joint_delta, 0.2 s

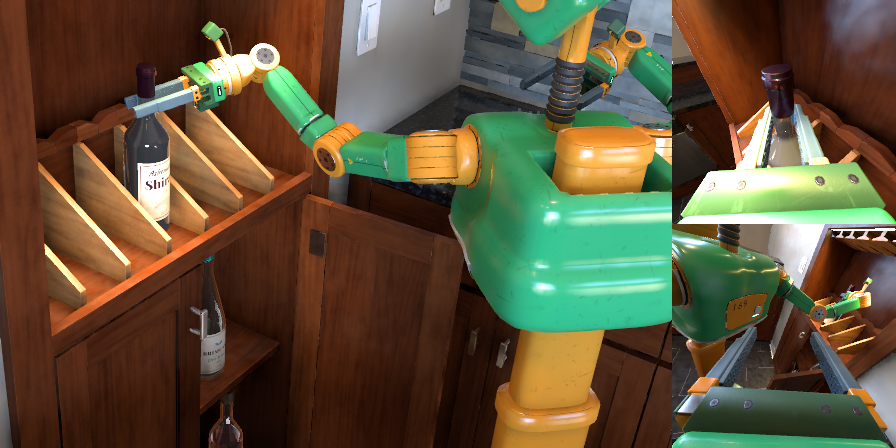R joints 78 56 -58 85 -20 97 -82, 286 -93 1175, -46 86 -22, 84 50 21, 80. L joints 63 21 28 63 94 78 50, 326 596 1151, -31 93 -19, 95 32 1, 28. Torso joints 813. Camera -1154 655 1780, 84 -23 -49, -22 -97 8

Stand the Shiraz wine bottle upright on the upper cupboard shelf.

R498506502504503502498500 L525500493508495504472472
